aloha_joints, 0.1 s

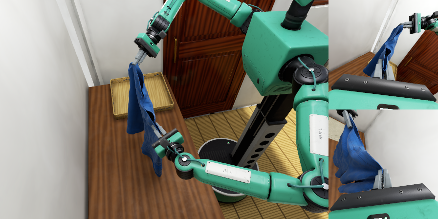R joints 115 30 -114 96 78 -20 152, 723 9 1438, 59 65 -48, 61 4 79, 3. L joints 65 65 -76 92 -9 40 -82, 663 269 1307, 40 -91 -10, -87 -41 27, 7. Torso joints 908. Base. Camera 693 741 1944, -9 -66 -75, -99 12 1
[1.127, 1.134, -1.329, 1.607, -0.161, 0.692, -1.424, 0.06, 2.014, 0.518, -1.992, 1.684, 1.366, -0.341, 2.654, 0.03, 0.908, 0.000, 0.000, 0.000]

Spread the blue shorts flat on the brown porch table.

[1.193, 1.148, -1.367, 1.615, -0.237, 0.688, -1.357, 0.05, 2.010, 0.518, -1.984, 1.669, 1.497, -0.386, 2.639, 0.03, 0.908, 0.000, 0.000, 0.000]
